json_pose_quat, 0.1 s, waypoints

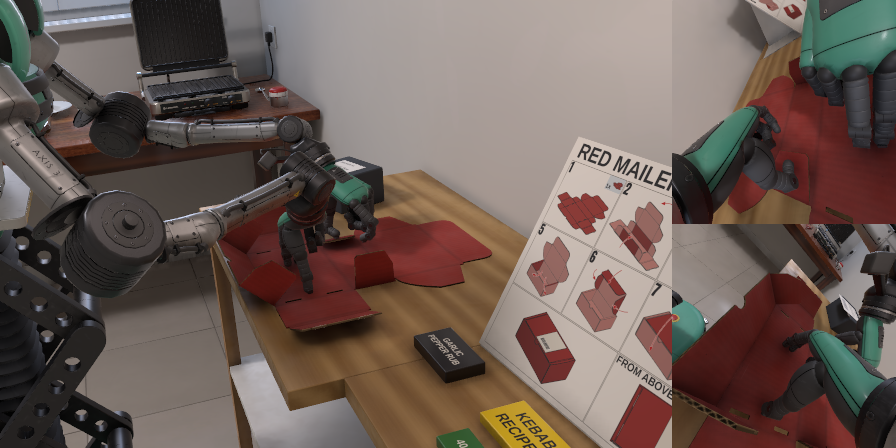R 451 -62 16, 7 2 -100, 1 100 2, 96, tips 17 -9 123, 24 103 125, 6 104 126, -10 40 66, -22 39 59. L 564 17 17, 5 -6 -100, -57 82 -8, 30, tips 16 -16 107, 16 -78 107, 6 -44 74, -10 -40 66, -22 -39 60. Base. Camera 200 -1184 543, 25 90 -36, 95 -30 -8
{"right": {"position": [0.451, -0.062, 0.016], "rotation": [0.036, 0.007, 0.999, 0.011], "gripper": 0.096, "thumb": [0.017, -0.009, 0.123], "index": [0.024, 0.103, 0.125], "middle": [0.006, 0.104, 0.126], "ring": [-0.010, 0.040, 0.066], "little": [-0.022, 0.039, 0.059]}, "left": {"position": [0.564, 0.017, 0.017], "rotation": [0.013, -0.299, 0.953, -0.037], "gripper": 0.030, "thumb": [0.016, -0.016, 0.107], "index": [0.016, -0.078, 0.107], "middle": [0.006, -0.044, 0.074], "ring": [-0.010, -0.040, 0.066], "little": [-0.022, -0.039, 0.060]}, "base": [0.000, 0.000, 0.000]}

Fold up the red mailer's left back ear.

{"right": {"position": [0.449, -0.060, 0.005], "rotation": [0.029, 0.004, 1.000, 0.006], "gripper": 0.095, "thumb": [0.014, -0.006, 0.123], "middle": [0.006, 0.109, 0.126], "little": [-0.021, 0.039, 0.058]}, "left": {"position": [0.565, 0.034, 0.032], "rotation": [0.013, -0.299, 0.953, -0.043], "gripper": 0.026, "thumb": [0.017, -0.021, 0.106], "index": [0.016, -0.073, 0.107], "little": [-0.021, -0.039, 0.059]}}
